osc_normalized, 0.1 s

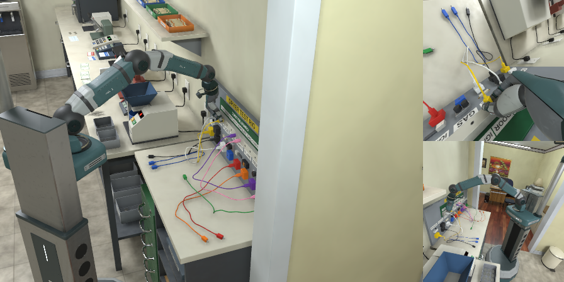R 683 -296 1063, -3 -64 -77, 49 66 -57, 3, tips 21 36 125, 16 61 127, 7 45 63. Base. Camera -946 -1194 2007, 75 44 -50, 50 -86 0

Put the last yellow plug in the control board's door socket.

[0.001, 0.003, -0.004, 0.000, 0.000, 0.000, 0.76, -0.008, -0.031, 0.002, -0.009, 0.037, -0.006, 0.000, -0.001, 0.012, 0.000, 0.000, 0.000]
